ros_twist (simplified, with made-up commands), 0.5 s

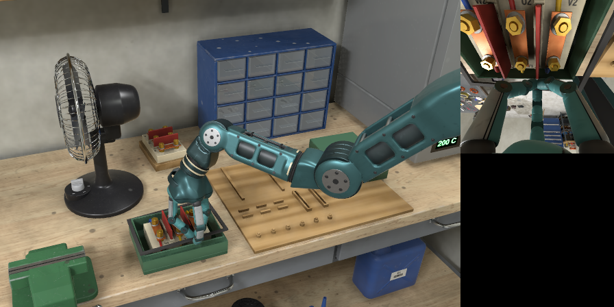R 566 155 71, -22 16 -96, -87 -47 12, 1, tips 0 -7 148, 5 3 149, -13 7 152. Base. Camera 12 836 833, 48 -70 -53, -82 -57 2

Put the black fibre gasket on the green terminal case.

twist: {linear: {x: -0.005, y: 0.003, z: -0.011}, angular: {x: 0.00, y: 0.00, z: 0.00}}
gripper: {position: 0.008}
thumb: {thumb_x: 0.000, thumb_y: -0.014, thumb_z: 0.009}
index: {index_x: 0.015, index_y: 0.010, index_z: 0.015}
middle: {middle_x: -0.014, middle_y: 0.008, middle_z: 0.016}
cmd_vel: {linear: {x: 0.000, y: 0.000}, angular: {z: 0.000}}
